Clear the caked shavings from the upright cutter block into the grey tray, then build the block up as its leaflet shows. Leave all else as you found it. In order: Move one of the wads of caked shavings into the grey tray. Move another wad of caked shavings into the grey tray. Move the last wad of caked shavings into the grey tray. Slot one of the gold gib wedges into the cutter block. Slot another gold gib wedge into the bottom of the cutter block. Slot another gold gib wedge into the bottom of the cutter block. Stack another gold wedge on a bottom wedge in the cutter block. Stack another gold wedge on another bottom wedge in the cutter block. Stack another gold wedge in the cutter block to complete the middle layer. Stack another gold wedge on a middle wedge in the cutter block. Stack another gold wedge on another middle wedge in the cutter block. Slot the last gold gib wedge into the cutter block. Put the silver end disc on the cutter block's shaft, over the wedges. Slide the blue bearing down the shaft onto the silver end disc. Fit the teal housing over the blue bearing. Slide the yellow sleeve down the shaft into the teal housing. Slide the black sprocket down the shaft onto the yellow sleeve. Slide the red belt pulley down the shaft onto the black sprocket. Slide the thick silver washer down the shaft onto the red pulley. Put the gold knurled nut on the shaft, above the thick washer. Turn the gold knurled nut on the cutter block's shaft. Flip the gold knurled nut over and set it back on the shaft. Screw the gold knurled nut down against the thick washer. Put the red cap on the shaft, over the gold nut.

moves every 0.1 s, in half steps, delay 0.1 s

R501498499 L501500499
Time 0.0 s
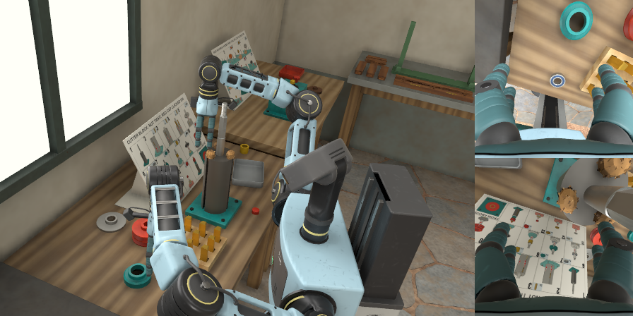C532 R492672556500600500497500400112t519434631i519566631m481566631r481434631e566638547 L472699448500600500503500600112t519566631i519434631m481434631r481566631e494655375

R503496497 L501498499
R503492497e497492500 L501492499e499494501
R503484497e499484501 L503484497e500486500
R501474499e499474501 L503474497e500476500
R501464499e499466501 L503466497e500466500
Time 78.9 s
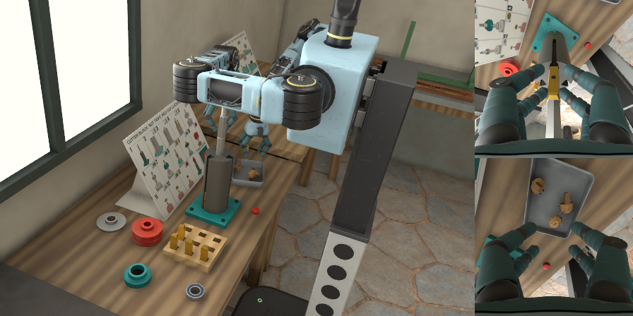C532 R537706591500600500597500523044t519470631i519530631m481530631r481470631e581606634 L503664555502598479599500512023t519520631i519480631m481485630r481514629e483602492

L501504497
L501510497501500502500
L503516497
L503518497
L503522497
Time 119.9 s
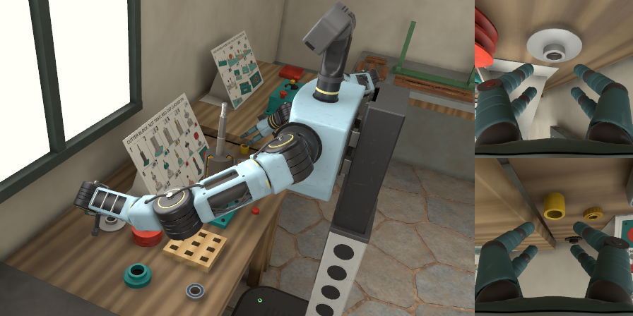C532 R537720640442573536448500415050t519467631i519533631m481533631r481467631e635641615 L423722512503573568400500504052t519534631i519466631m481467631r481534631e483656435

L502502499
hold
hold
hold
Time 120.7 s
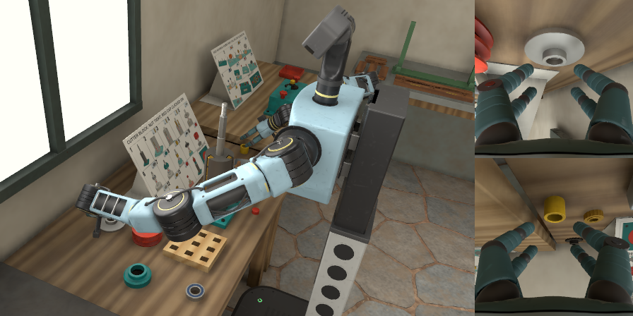C532 R537721641442573536448500415050t519467631i519533631m481533631r481467631e635642615 L424726515503573568400501504052t519534631i519466631m481467631r481534631e482659437

L501530519
hold
hold
hold
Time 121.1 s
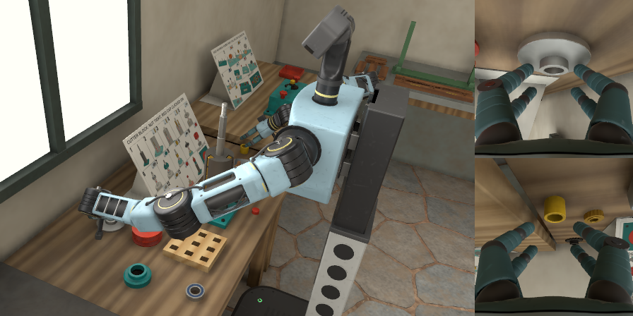C532 R537721641442573536448500415050t519467631i519533631m481533631r481467631e635642615 L424730518503573569400501503052t519534631i519466631m481467631r481534631e482662442

L502500499
hold
Lt500494500i500506500m500506500r500494500
Lt500488500i500512500m500512500r500488500
Lt500488500i500512500
Lt500488500i500512500m500512500r500488500
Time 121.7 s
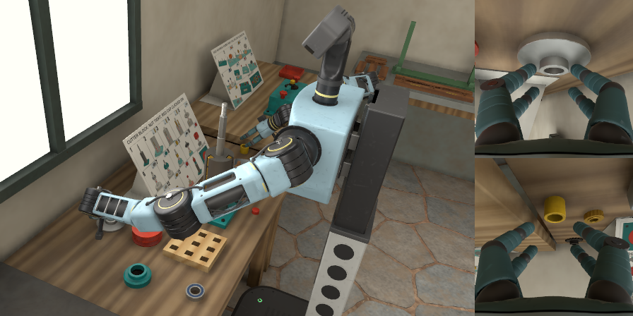C532 R537721641442573536448500415050t519467631i519533631m481533631r481467631e635642615 L424730518502573568400500503039t518527631i519472631m481473631r481527631e482662442

Lt500497499i500506498m500504499r500495499
Lt500488495i500519493m500515494r500484494
Lt500480492i500531486m500525488r500475488
Lt500479492
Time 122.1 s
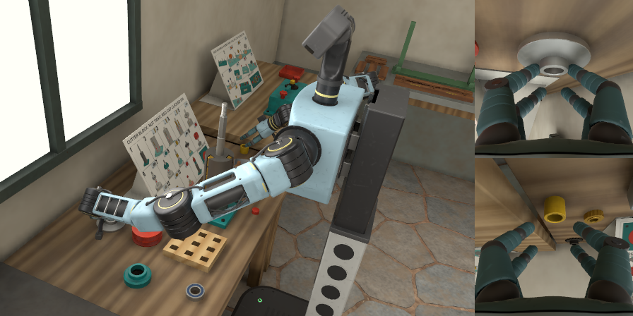C532 R537721641442573536448500415050t519467631i519533631m481533631r481467631e635642615 L424730518502573568400500503033t518524631i519476631m481485628r481515629e482662442

Lt500486496i500520493m500506498r500494498
Lt500491498i500514496m500495503r500506503
L502496499
L504478498t500490497
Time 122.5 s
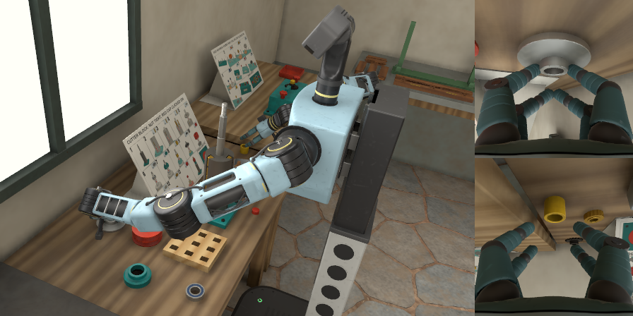C532 R537721641442573536448500415050t519467631i519533631m481533631r481467631e635642615 L424730518503573568400501503032t518524631i519476631m481492626r481508626e482662442

L510456498500502500500m500498500r500502500
L523428497501506502500t500489497i500517495m500501499r500498499
L540408492500512500500t500487496i500521493m500505498r500494498
L554390490500516500500t500484495i500524491m500508496r500491496
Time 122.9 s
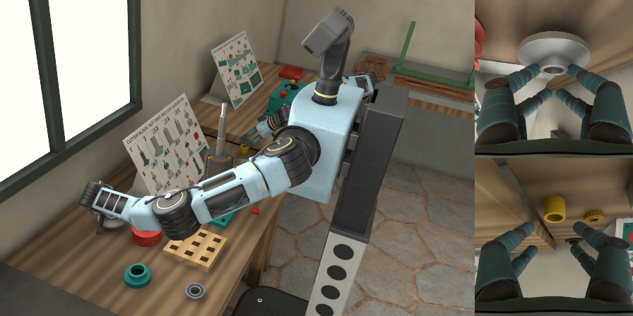C532 R537721641442573536448500415050t519467631i519533631m481533631r481467631e635642615 L425724518503573568400500505033t519524631i519475631m481490627r481510627e482659438

L563378489500520500500t500482494i500527489m500510495r500490495
L567374489500520500500t500480492i500531486m500511494r500489494
L570374490499522498500t500478491i500534484m500513493r500488493
L571374494501522497500m500512493
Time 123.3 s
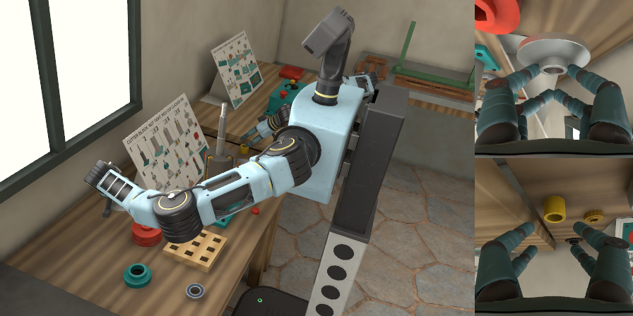C532 R537721641442573536448500415050t519467631i519533631m481533631r481467631e635642615 L435706516509573567401500514031t519523630i519475631m481494625r481506625e483651428

L571372498501522497500t500479492
L572372502502524499500
L574374506499524498500
L574376510499524498500
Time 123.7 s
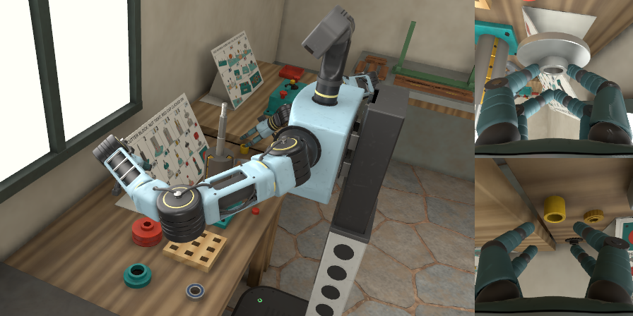C532 R537721641442573536448500415050t519467631i519533631m481533631r481467631e635642615 L446686516517573566403500525031t519523630i519475631m481495625r481506625e485644421

L573376515499524498500
L573376519502526499500
L575378523502526499500e485464517
L576378526502526499500e484462520
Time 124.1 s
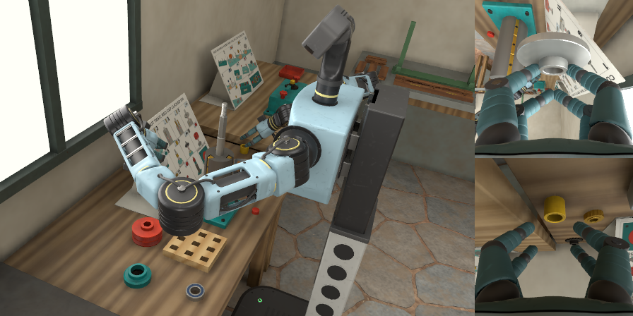C532 R537721641442573536448500415050t519467631i519533631m481533631r481467631e635642615 L458667519526573563407501537031t519523630i519475631m481495625r481506625e485639420

L580380529501526497500
L580382531501526497500
L581384533501526497500
L584388534502526499500
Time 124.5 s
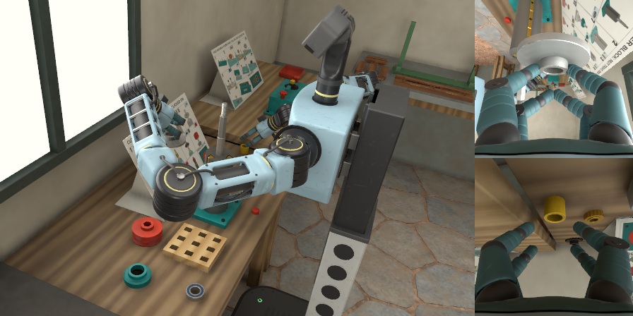C532 R537721641442573536448500415050t519467631i519533631m481533631r481467631e635642615 L470649523534573559413501549031t519523630i519475631m481495625r481506625e482633424

L587390537502526499500
L593398541502526499500
L598408547502526499500
L606426555500526500500
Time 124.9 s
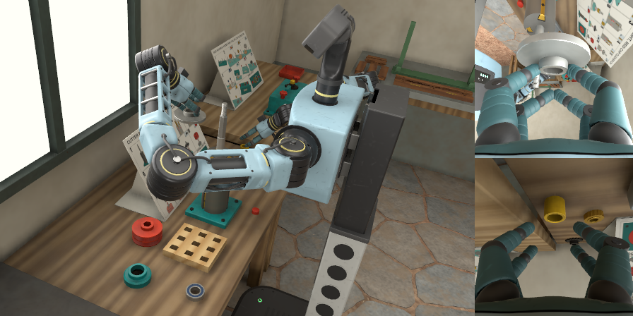C532 R537721641442573536448500415050t519467631i519533631m481533631r481467631e635642615 L484633530543572554421501561031t519523630i519475631m481495625r481506625e478627432

L608442561500524500500
L600462557500520500500
L586480550502516499500
L563500536
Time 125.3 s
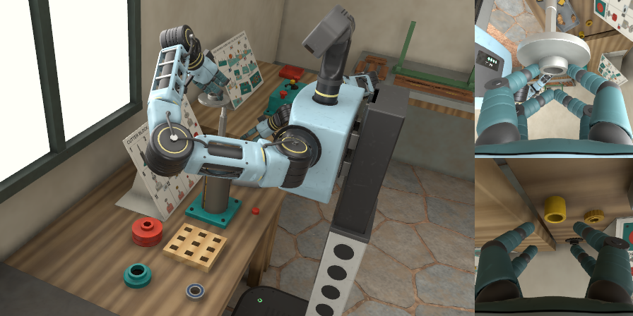C532 R537721641442573536447500415050t519467631i519533631m481533631r481467631e635642615 L500624539549573548429501570031t519523630i519475631m481495625r481506625e475622444

L539514520502506499500
L519516509
hold
hold
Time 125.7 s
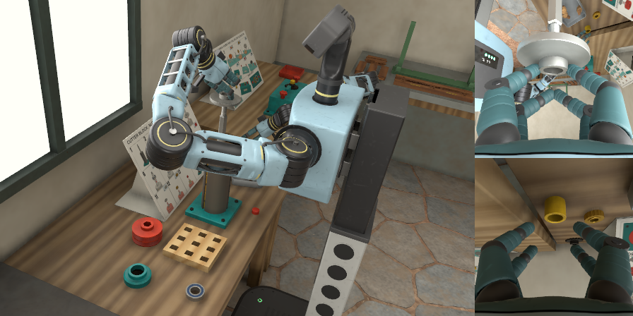C532 R537721641442573536448500415050t519467631i519533631m481533631r481467631e635642615 L506626543551572547432501573031t519523630i519475631m481495625r481506625e475621449

hold
hold
Lt500480492i501534483
L500500496
L500518496501500502500
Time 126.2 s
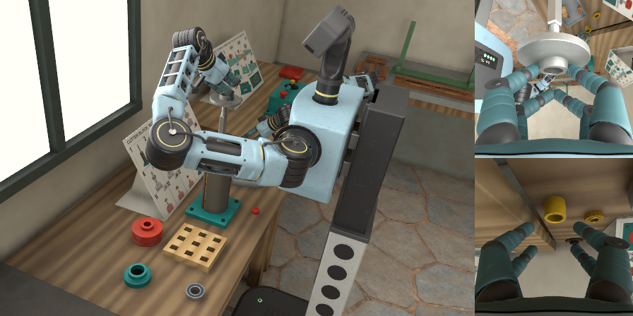C532 R537721641442573536448500415050t519467631i519533631m481533631r481467631e635642615 L507626543551572547432501573031t519523630i519475631m481495625r481506625e475621450

L500540496e501510487
L500560496e500520485
L500570496
L500574496
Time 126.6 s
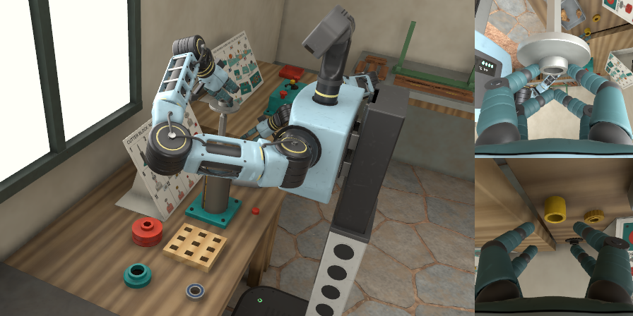C532 R537721641442573536448500415050t519467631i519533631m481533631r481467631e635642615 L506633543550572547432500573031t519523630i519476631m481495625r481506625e475623448

L500574496i501534483
L500580496i501534483
L503586497i501534483
L502584495i501534483
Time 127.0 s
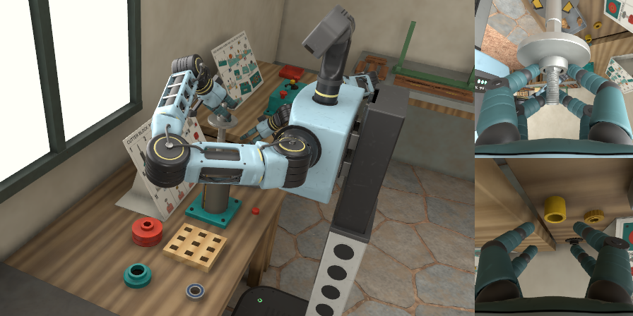C532 R537721641442573536448500415050t519467631i519533631m481533631r481467631e635642615 L506646543550572547432500573031t519523630i519476631m481495625r481506625e474629445

L502580495i502534483
L500578496i502534483
L500580496i502534483
L501580497i502534483
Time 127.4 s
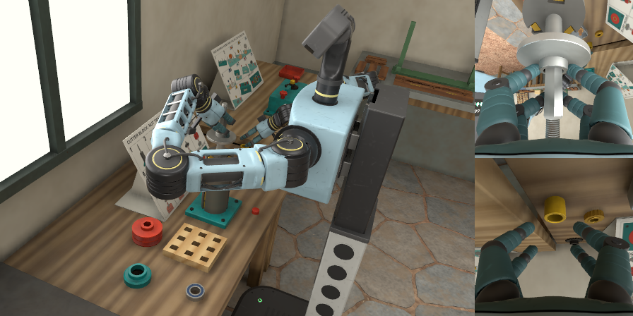C532 R537721641442573536448500415050t519467631i519533631m481533631r481467631e635642615 L506659543551572547432500573031t519523630i519476631m481495625r481506625e475635443

L501574497i502534483
L501558497i502534483
L500540496t499480493i502534483
L502522495499500503500i502534483
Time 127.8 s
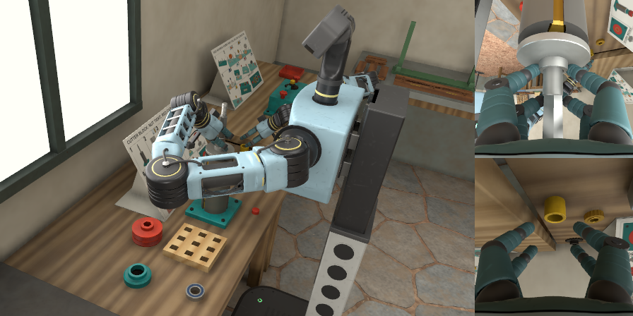C532 R537721641442573536448500415050t519467631i519533631m481533631r481467631e635642615 L506671543551572547432500573031t519523630i519476631m481495625r481506625e476640442

Li502534483
L501500497i502534483
Li502534483
Li502534483
Li502534483
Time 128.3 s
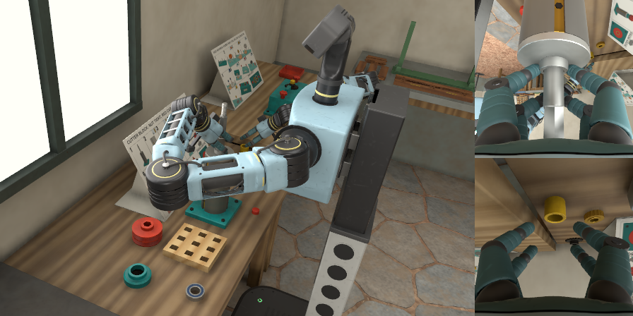C532 R537721641442573536448500415050t519467631i519533631m481533631r481467631e635642615 L506673543550573547432500573031t518523630i519476631m481495625r481506625e476641441

L501500497t500484495i502526489m500509495r500491495
Lt500495499i501509498m500503499r500497499
Lt500501500i500499500m500499500r500501500
Lt500503500i500497500m500497500r500503500
Lt500505500i500495500m500495500r500505500
Lt500517500i500483500m500475505r500525505
Lt500518500i500479499m500471505r500529505
Lt500511501i500478499m500473505r500526505
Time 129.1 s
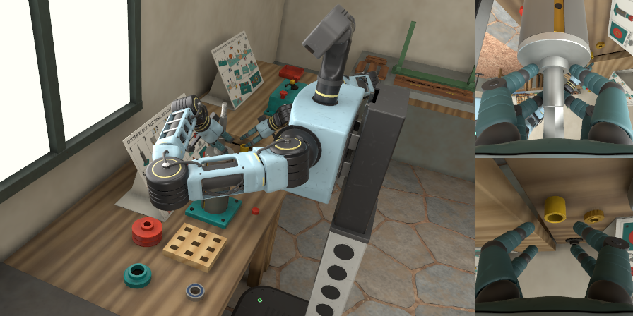C532 R537721641442573536448500415050t519467631i519533631m481533631r481467631e635642616 L506673543550573547432500573044t518531631i519471631m481488626r481513626e476641442

Lt500503500i500485499r500516502
Lt500499500i500500501m500491501r500509501
L498498494i500506501
L483492479i500508501
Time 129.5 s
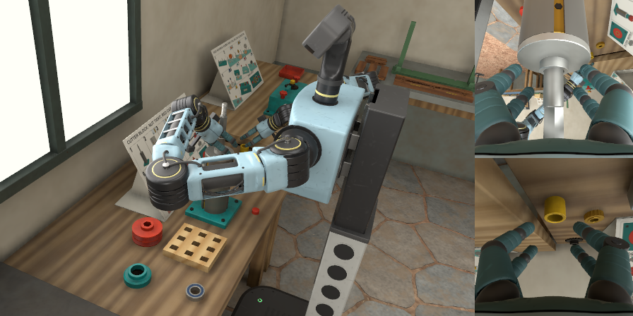C532 R537721641442573536448500415050t519467631i519533631m481533631r481467631e635642616 L506673543550573547432500573075t518542631i519451630m481462631r481538631e476641442

L465486458
L452490427501502502500
L447502401
L455524382501506502500
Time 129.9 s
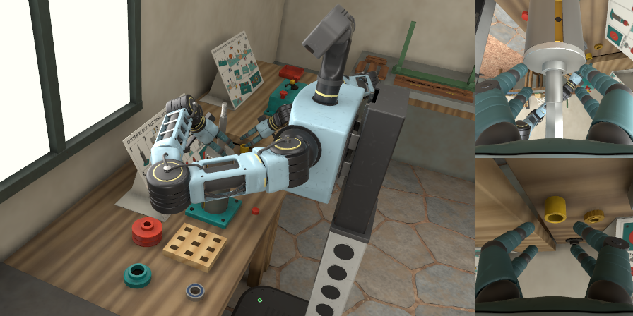C532 R537721641442573535448500415050t519467631i519533631m481533631r481467631e635642616 L502672538550573547432500573067t518541631i519458631m481460631r481540631e477641436

L466544373501508502500
L478560370500512500500
L485570372499514498500
L490576374497514499500
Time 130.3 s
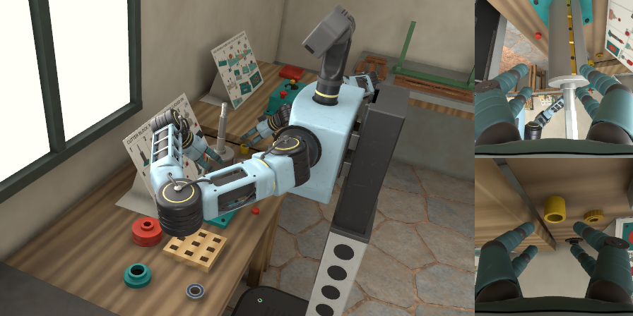C532 R537721641442573536448500415050t519467631i519533631m481533631r481467631e635642615 L495677520550573546434498575067t518541631i519458631m481460631r481541631e485641420

L493580375497512499500
L495582376497512499500
L495582376498512501500
L498582377498512501500
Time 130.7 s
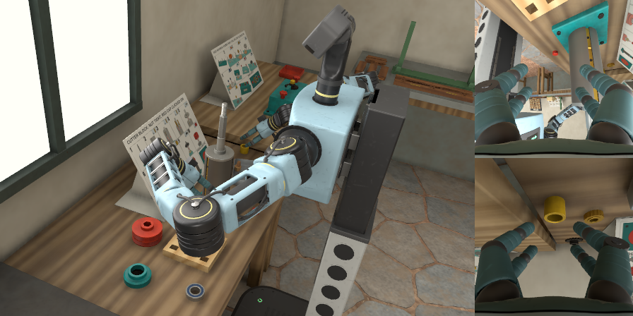C532 R537721641442573536448500415050t519467631i519533631m481533631r481467631e635642616 L494689500554573543439499579067t518541631i519458631m481460631r481541631e496641408

L495582376498512501500
L498582377497512499500
L496582378497512499500
L498582377497512499500
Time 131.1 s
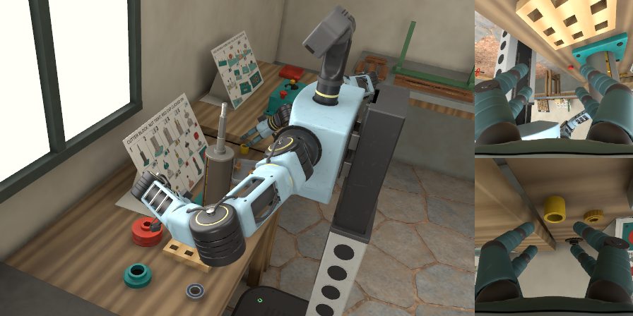C532 R537721641442573536448500415050t519467631i519533631m481533631r481467631e635642616 L493702481557573539444499583067t518541631i519458631m481460631r481541631e504638401

L496582378498512501500
L498580382498510501500
L496574389498510501500
L498562408498508501500
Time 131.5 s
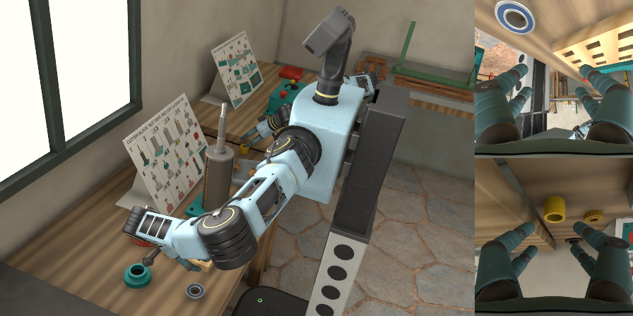C532 R537721641442573536448500415050t519467631i519533631m481533631r481467631e635642616 L492715462559572535449499586067t518541631i519458631m481460631r481541631e508637398

L499546431498508501500
L502528458
hold
hold
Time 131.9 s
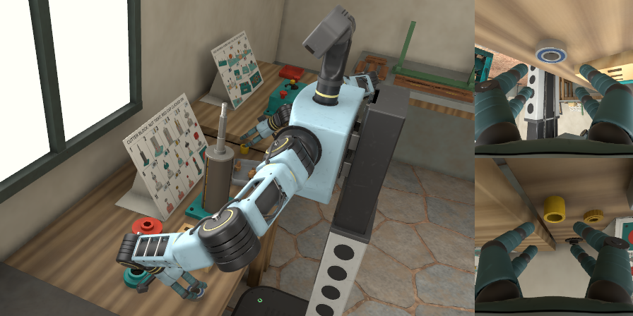C532 R537721640442573536448500415050t519467631i519533631m481533631r481467631e635642616 L491724449561572533453500588067t518541631i519458631m481460631r481541631e509638398

L501500497
hold
hold
L515516509
L527532519499500503500
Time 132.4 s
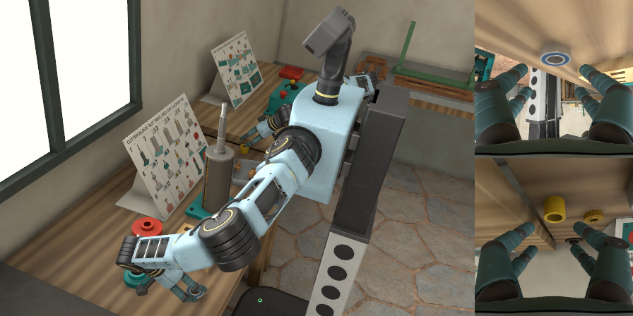C532 R537721641442573536448500415050t519467631i519533631m481533631r481467631e635642616 L492725448561573532453500588067t518541631i519458631m481460631r481541631e509638398

L533542521
L529540516
L519528509
L510516504
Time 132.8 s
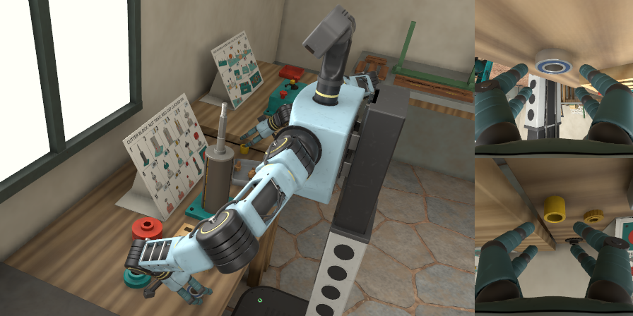C532 R537721641442573536448500415050t519467631i519533631m481533631r481467631e635642616 L496731451560573532453500588067t518541631i519458631m481460631r481541631e508639398

hold
hold
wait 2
Lt500488500i500511500m500512500r500489500
hold
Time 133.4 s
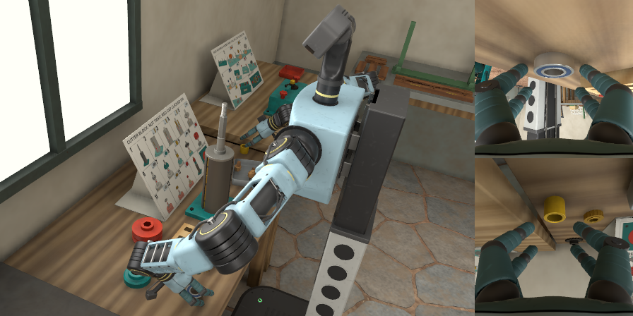C532 R537721641442573536448500415050t519467631i519533631m481533631r481467631e635642616 L497732451560573532453500588067t518541631i519458631m481460631r481540631e508640399

Lt500488500i500511500m500512500r500488500
Lt500493500i500512499m500511499r500489499
Lt500495499i500510498m500508498r500492498
Lt500486496i500523494m500520494r500480494
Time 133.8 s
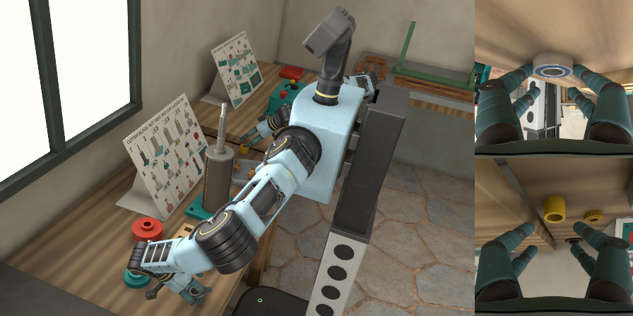C532 R537721641442573536448500415050t519467631i519533631m481533631r481467631e635642616 L497732451560573532453500588048t518531631i519467632m481473631r481527631e508640399

Lt500477493i500536487m500529488r500471488
Lt500476492i500536486m500526488r500474488
Lt500473491i500540484m500520490r500480490
Lm500511495r500489495
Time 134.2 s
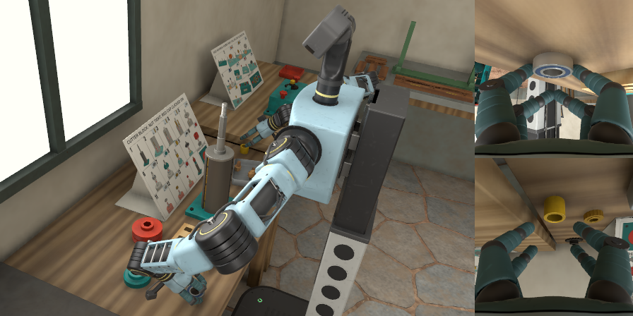C532 R537721641442573536448500415050t519467631i519533631m481533631r481467631e635642616 L497732451560573532453500588045t518529630i519468631m481495624r481506624e508640399

L501488502i500541484
L502466506i500540484
L504440520
L506418541500502500500
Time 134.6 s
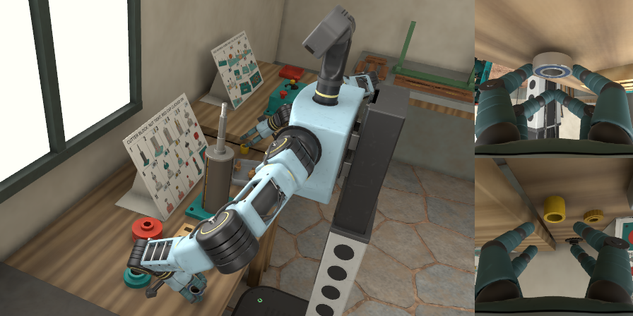C532 R537721640442573536448500415050t519467631i519533631m481533631r481467631e635642616 L497730452560574532453500588045t518529630i519468631m481495625r481506625e508639398

L507400562500506500500
L509390577502508499500
L510382585502508499500
L512380586502508499500
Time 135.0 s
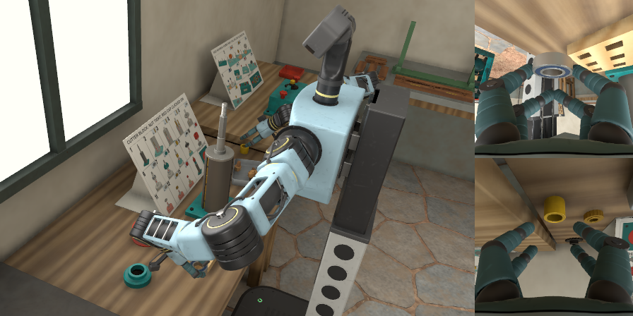C532 R537721641442573536448500415050t519467631i519533631m481533631r481467631e635642616 L497714461560574530455500590045t518529630i519468631m481495625r481506625e510636397

L512378586
L513378588501508497500
L511378589501508497500
L511378589501508497500e445508534
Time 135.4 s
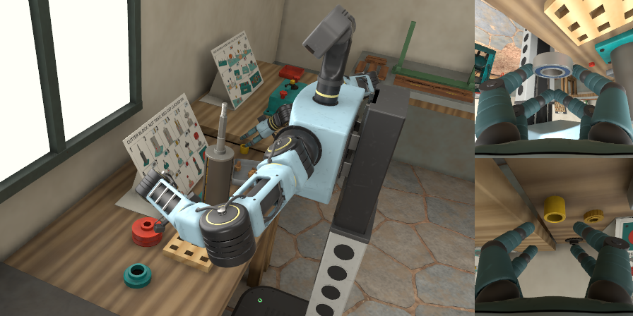C532 R537721641442573536448500415050t519467631i519533631m481533631r481467631e635642616 L499695475561574528459500591045t518529630i519468631m481495625r481506625e508635398

L511378589502508499500
L511378589502508499500
L514380590
L512380590501506497500
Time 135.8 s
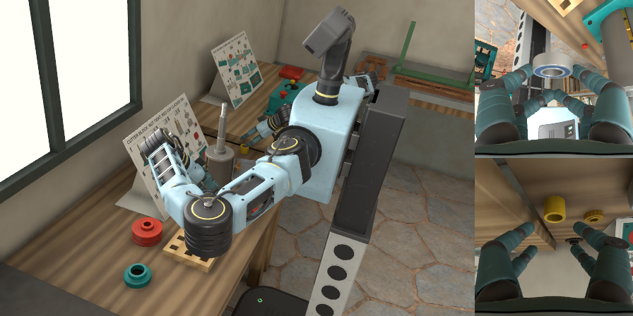C532 R537721641442573536448500415050t519467631i519533631m481533631r481467631e635642616 L500676489562574525463500593045t518529630i519468631m481495625r481506625e499637404

L512378590501508497500
L512378590501508497500
L514378590502508499500e429468604
L515378591502506499500
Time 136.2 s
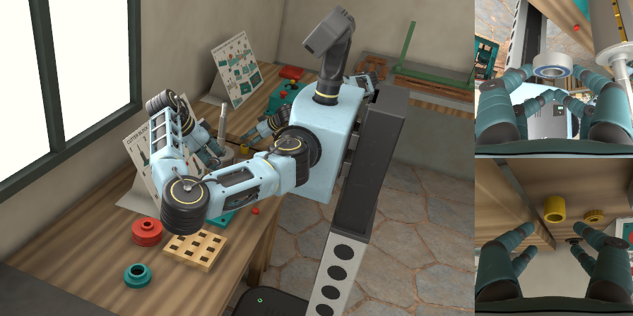C532 R537721641442573536448500415050t519467631i519533631m481533631r481467631e635642616 L502657503564574522467500594045t518529630i519468631m481495625r481506625e486636417

L516380593504508498500
L515382598
L515390602501508497500
L516400610501508497500
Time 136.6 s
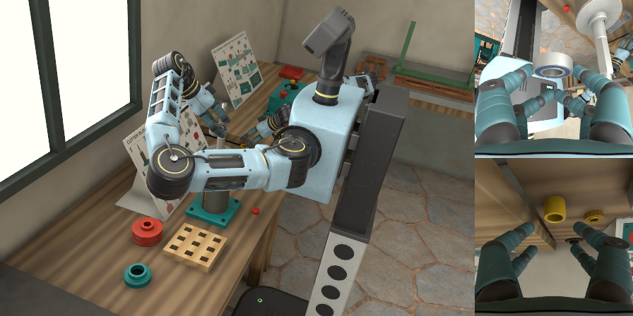C532 R537721641442573536448500415050t519467631i519533631m481533631r481467631e635642616 L504639518564574520471500596045t518529630i519468631m481495625r481506625e477629435

L517420612501508497500
L518444610501508497500
L517474591502506499500
L511500563502504499500
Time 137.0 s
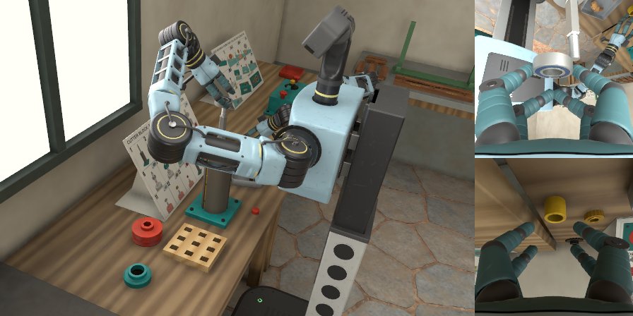C532 R537721641442573536447500415050t519467631i519533631m481533631r481467631e635642615 L506626536566573516476501597045t518529630i519468631m481495625r481506625e474621456

L508514534502502499500
L504514514
L502508504
hold
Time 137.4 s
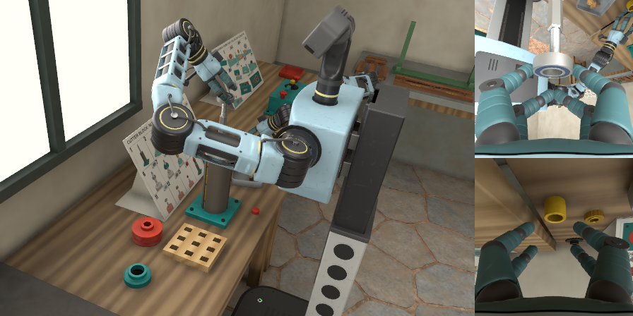C532 R537721641442573536448500415050t519467631i519533631m481533631r481467631e635642615 L507628542567573515478500597045t518529630i519468631m481495625r481506625e475620464

hold
hold
hold
L499516498
L500536500501500502500
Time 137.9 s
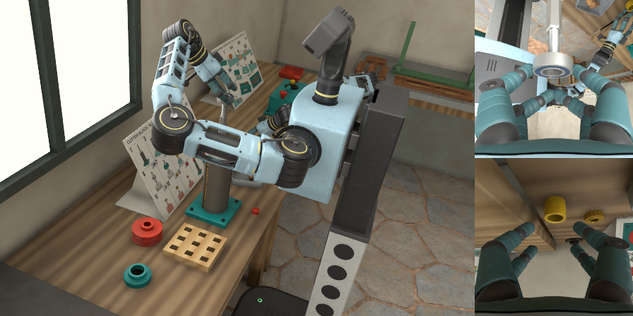C532 R537721641442573536448500415050t519467631i519533631m481533631r481467631e635642615 L507628542567573515477500597045t518529630i519468631m481495625r481506625e475621465

L500556500
L501568497
L501570497
L501568497e496528486
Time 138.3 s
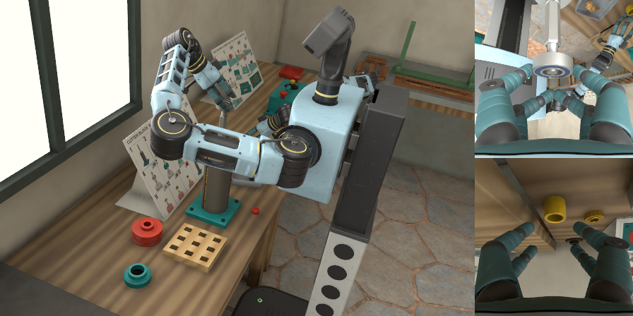C532 R537721641442573536448500415050t519467631i519533631m481533631r481467631e635642615 L507635543566573515477500597045t518529630i519468631m481495625r481506625e474624463

L501572497e497528488
L500578496e497532484
L501580497e499534487
L500580496
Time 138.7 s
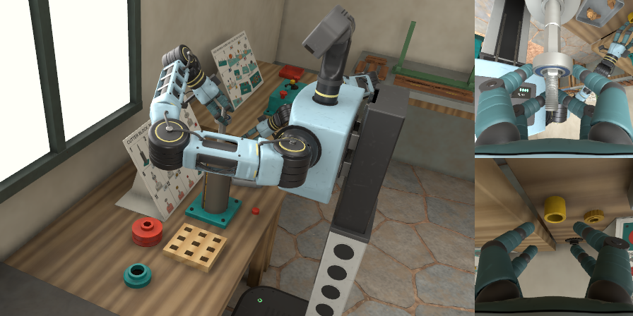C532 R537721641442573536448500415050t519467631i519533631m481533631r481467631e635642615 L507647543566573515477500597045t518529630i519468631m481495625r481506625e473629461

L501574497
L501570497
L501566497
L500562496
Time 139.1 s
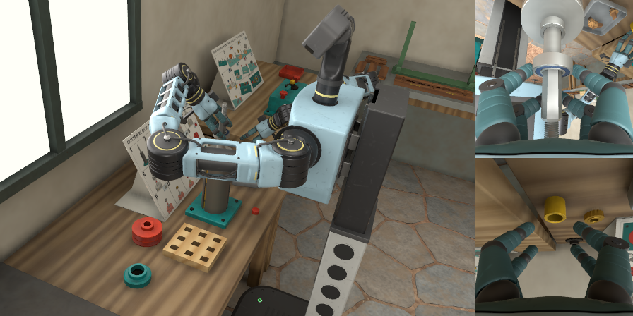C532 R537721641442573536448500415050t519467631i519533631m481533631r481467631e635642615 L507660543566573515477500597045t518529630i519468631m481495625r481506625e473635459

L501550497
L501536497
L501520497
hold
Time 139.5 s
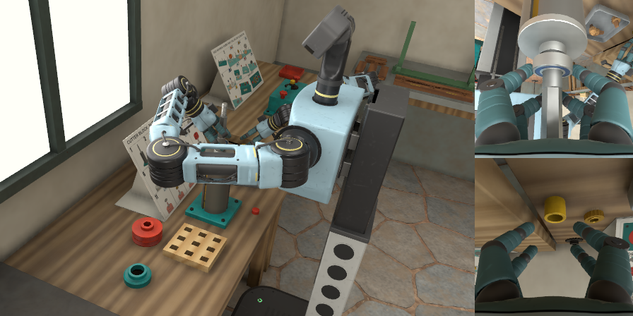C532 R537721641442573536448500415050t519467631i519533631m481533631r481467631e635642615 L507668543566573515477500597045t518529630i519468631m481495625r481506625e474639458

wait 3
Lt500487497i500522494m500506497r500494497
Lt500499500i500499500m500499500r500499500
Lt500502500i500498500m500498500r500502500
Lt500504500i500496500m500496500r500504500
